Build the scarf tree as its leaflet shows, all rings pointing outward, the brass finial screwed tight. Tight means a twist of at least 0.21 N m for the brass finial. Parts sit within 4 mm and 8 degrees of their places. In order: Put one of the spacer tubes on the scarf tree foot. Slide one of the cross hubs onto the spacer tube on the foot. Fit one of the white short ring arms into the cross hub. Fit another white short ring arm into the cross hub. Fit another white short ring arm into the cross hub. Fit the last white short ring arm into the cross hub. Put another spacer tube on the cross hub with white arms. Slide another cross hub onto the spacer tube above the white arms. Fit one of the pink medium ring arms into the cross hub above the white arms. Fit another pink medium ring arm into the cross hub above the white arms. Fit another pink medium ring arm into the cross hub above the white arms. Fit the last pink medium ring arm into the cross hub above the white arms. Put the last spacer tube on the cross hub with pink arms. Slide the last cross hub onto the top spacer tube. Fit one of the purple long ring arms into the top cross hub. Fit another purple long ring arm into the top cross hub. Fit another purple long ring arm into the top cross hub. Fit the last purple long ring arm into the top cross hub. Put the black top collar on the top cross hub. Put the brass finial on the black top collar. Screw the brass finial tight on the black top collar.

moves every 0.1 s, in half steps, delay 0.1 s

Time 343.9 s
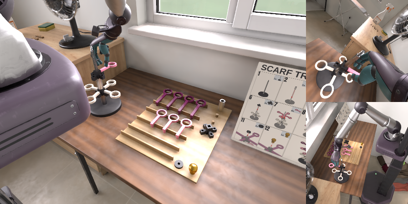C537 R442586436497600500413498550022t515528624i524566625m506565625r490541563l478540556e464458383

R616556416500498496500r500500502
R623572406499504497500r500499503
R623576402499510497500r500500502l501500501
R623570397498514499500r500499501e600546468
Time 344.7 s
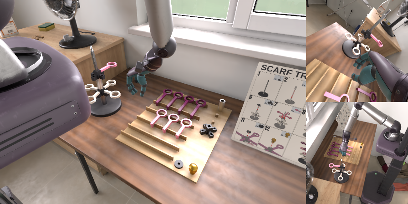C537 R482606404499600498417501555022t515528624i524566625m506565625r490540566l479539559e493469374

R571580411
R544580442
R523566469
R509540487e515540497
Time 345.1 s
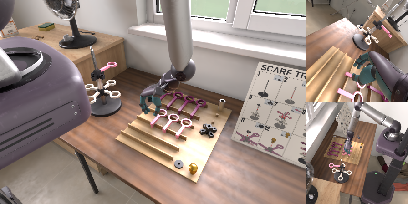C537 R493619390499600497416501554022t515528624i524566625m506565625r490540566l479539560e503480369

Re508520497
R499504497
R498500499500500500500
hold
hold
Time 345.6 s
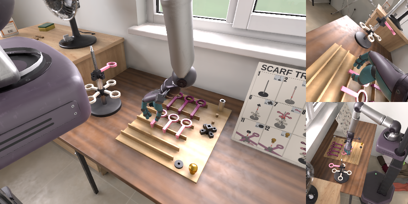C537 R494623389499600497416501554022t515528624i524566625m506565625r490540566l479539560e505485368

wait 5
R500498500
hold
hold
hold
R503512499
R504524500500498500500
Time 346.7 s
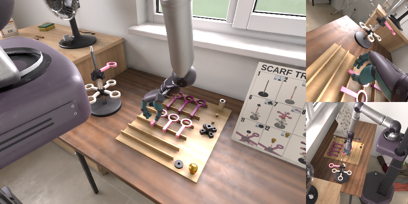C537 R494623389499600497416501554022t515528624i524566625m506565625r490540566l479539560e505485369

R504532500
R503530499
R501520498
hold
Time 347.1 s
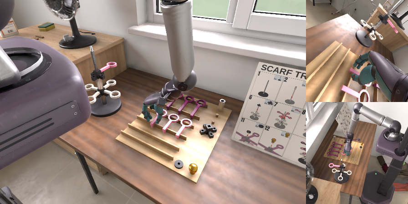C537 R494628390499600497416501554022t515528624i524566625m506565625r490540566l479539560e506490369

hold
hold
Rt500505500i500495500m500496500
hold
Ri500495500m500496500
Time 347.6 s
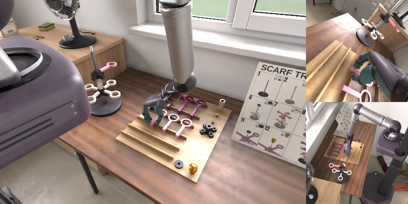C537 R494629390499600497416501554021t515528624i524565625m506565625r490540566l479539560e506491369

Rt500506500i500495500m500495500
Rt500506500i500495500
Rt500506500i500494500m500495500
Rt500508499i500494500m500495500
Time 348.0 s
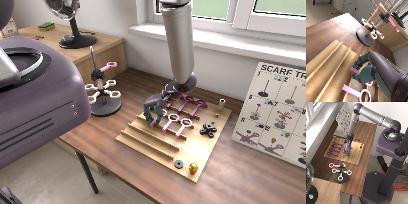C537 R495629390499600496416501554011t515532625i524558626m506559625r490540566l479539560e506491369

Rt500503499i500499500m500495500
R498502499t501509497i499497498m500499499
Rt501515495i498495497m499497497r500500498l501501498
Rt502520494i498493497m499495497r500500497
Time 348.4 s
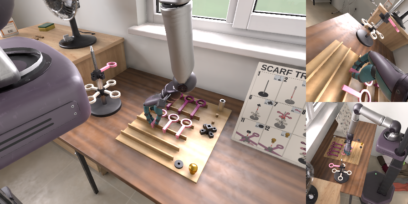C537 R495629390499600496416501554009t515532625i524556626m507556626r490540566l479539560e506491369

Rt502518494m499494497l501500497
Ri499492497r500500497l501500497
Rt502516495m500493497r500500497
R498500499r500500497l500500498
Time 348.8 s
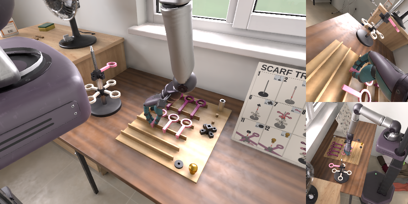C537 R495629390499600496416501554007t515535625i524556626m506557625r490540563l479539556e506491369

Rr500500497l500500498
hold
Rr500501497l500501498
R498488499
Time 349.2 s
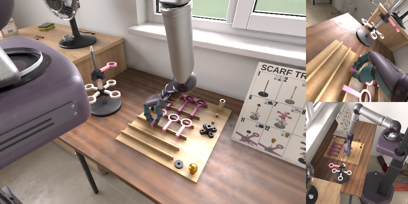C537 R495629390499600497416501554007t515534625i524556625m507557625r490539559l479539554e506491369

R498468499
R499442497500510500500r499501499l500501499
R498420495503526499500e509420464
R499406493505548498500e522402435
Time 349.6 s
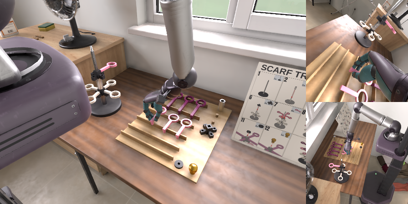C537 R495623390499600497417501556007t515534625i524556625m507557625r490541557l479541552e505487369

R500396491509568496500r500501499l500501499
R498398490509578496500
R496406491507578495500e534416382
R493418492505572496500r500502499e519430402
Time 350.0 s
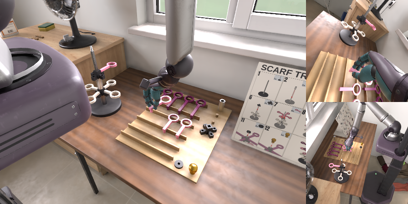C537 R495606389501600501444499583007t515534625i524556625m507557625r490542556l478542551e509470356

R489428494503568495500e492436446
R484436496502566496500e455436504
R479442501500566496500e427434545
R475446505500572496500e404436572
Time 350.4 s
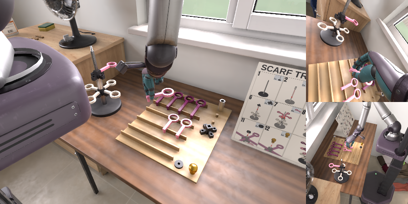C537 R493594388504600502481499598007t515534625i524556625m507557625r490543556l478542551e509458344

R468446510499578493500e384440584
R459452515498584495500
R451460517498586495500
R442470522497586496500
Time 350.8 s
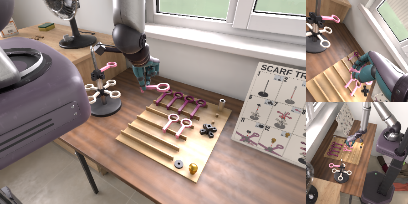C537 R487585391507600499525499597007t515534625i524556625m507557625r490543556l478542551e492448357

R435480525498584499500
R428488530497584501500
R419500535499582502500e364500554
R410508539500582504500e383514548
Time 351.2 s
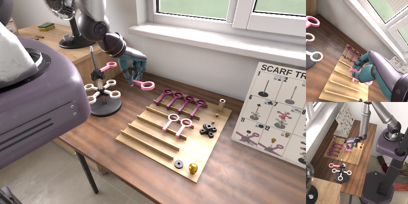C537 R477582395505600494568501573007t515534625i524556625m507557625r490543556l478542551e468443369

R401518543502584505500e420530546
R392524548503588506500e443544549
R381526551503594506500
R375524550505596507500
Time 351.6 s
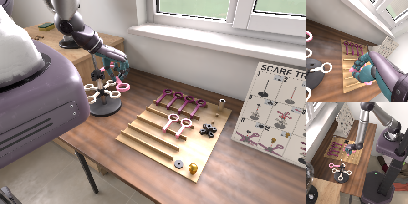C537 R460585403500600495595502532007t515534625i524556625m507557625r490543556l478542551e452447377

R374516547506596505500
R379502543507592504500
R396486541507578499500e474548529
R421470540507558495500
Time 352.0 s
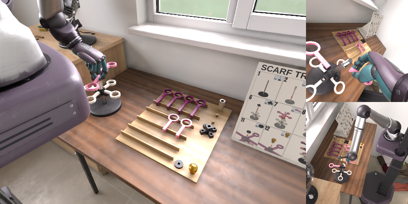C537 R439587412496600500597504478007t515534625i524556625m507557625r490543556l478542551e446457385

R454472537505538491500
R481494533m499492496
R499512524502508496500
R505516512
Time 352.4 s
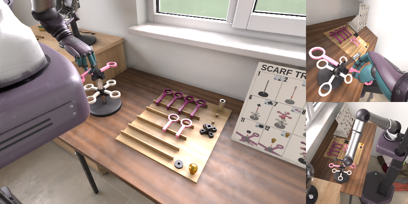C537 R431584418500600503590501457007t515534625i524556625m507557625r490543556l478542551e442462388

hold
hold
hold
hold
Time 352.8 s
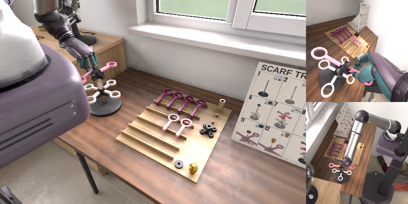C537 R432586419501600504590501457007t515534625i524556625m506557625r490543556l478542551e442464389

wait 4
R499500497498508499500
R497500496496514498500
R497502496
R499502497
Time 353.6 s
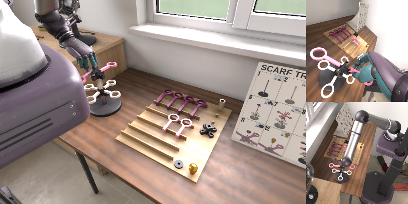C537 R432586419501600503589500454007t515534625i524556625m506557625r490543556l478542551e442465389

R500502496500502500500
R500504496
R499508497
R501512498
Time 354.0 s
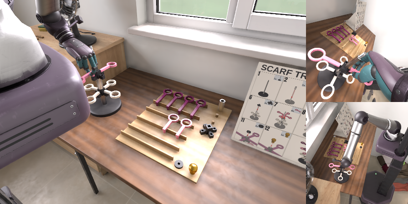C537 R432587419502600502587500451007t515534625i524556625m506557625r490543556l478542551e442466390

R501514498
R502516496
R500516496
R502514496500498500500
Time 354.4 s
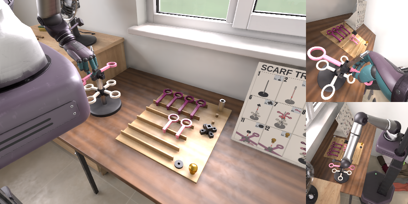C537 R432589419502600502587500451007t515534625i524556625m506557625r490543556l478542551e442468391

hold
R501504498
R499500497
hold
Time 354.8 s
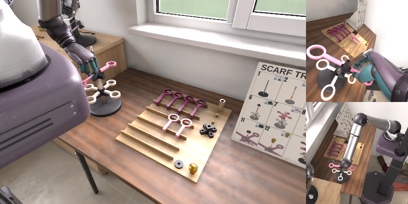C537 R432591419502600502588500452007t515534625i524556625m506557625r490543556l478542551e442469391

hold
hold
hold
R500500496
hold
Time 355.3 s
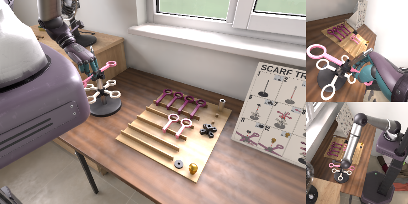C537 R432591419502600502588500452007t515534625i524556625m506557625r490543556l478542551e441469391

hold
Rt501508498i499496499m500496498
R500498496t500501500i500500501m500499500
R500496496t500498500i500502500m500502500
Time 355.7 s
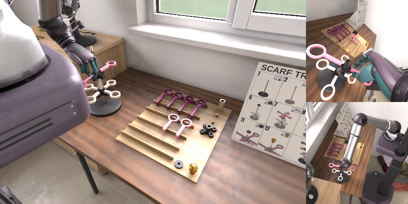C537 R432591419502600502588500452008t515534625i524556626m507557625r490543556l478542551e441469391

Rt500496500i500504500m500504500
R499496497t500493499i501511500m500508499r500499502l500499501
R499492497i500508499m500507500r500496504l501498505
R498476495t500498499r500499505l500499503
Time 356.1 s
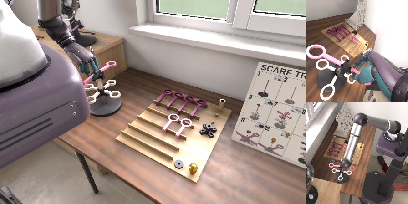C537 R432591419502600502588500452019t515529625i525563626m507563625r490543557l478541552e442469391

R502456488502500501500i499501500r500499503l501499506
R523446469507502504500r500501505l500499504
R552450448512500506500
R593476433516490508500i500499500l500499502
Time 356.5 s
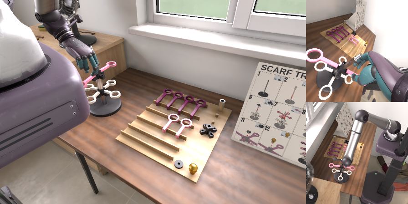C537 R433585417500600504588501452023t515528624i524566626m507566625r490541563l478540558e443464389

R621504427516474508500r500500502e553434455
R628528427511450506500
R616538432503428504500r500499501
R592540440496412500500r500499501
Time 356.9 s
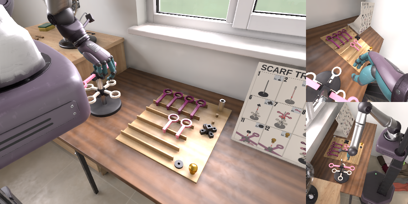C537 R453585406495599512595509469023t515528624i524565626m506566625r490541565l478539559e452452381

R574538448493406496500
R560538454493404492500
R553538458494404490500
R551536463495404488500e552542518
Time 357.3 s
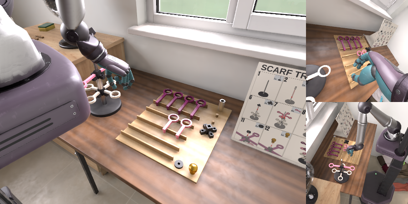C537 R465592397492600504597507522023t515528624i524565626m506566625r490540566l478539559e454451381

R549536467498404490500
R550534469500404491500
R550532472503404495500
R554530474505402496500
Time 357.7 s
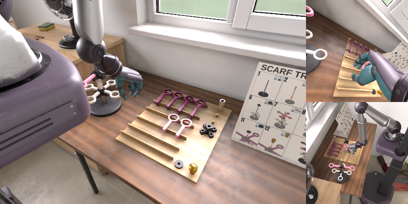C537 R474598391497600498571503570023t515528624i524565626m506566625r490540566l478539559e465459383

R555530477505402498500
R557530478505402498500
R558528480504404500500
R561526482504402502500e593522442
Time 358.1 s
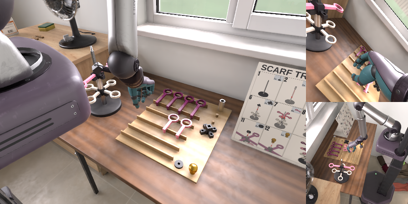C537 R483604387500600499523501597023t515528624i524565626m506566625r490540566l478539559e484465378

R565526484503402504500e577522447
R567526483501402503500e556528466
R567526483499402502500e533536488
R566526482499404502500e515546510
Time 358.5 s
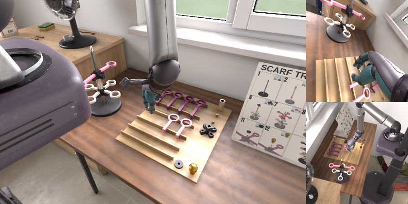C537 R493608384499600499467500594023t515528624i524565626m506566625r490540566l478539559e498469369

R563530483497406501500
R551544484496418503500
R540558489497436501500
R522564491499460502500
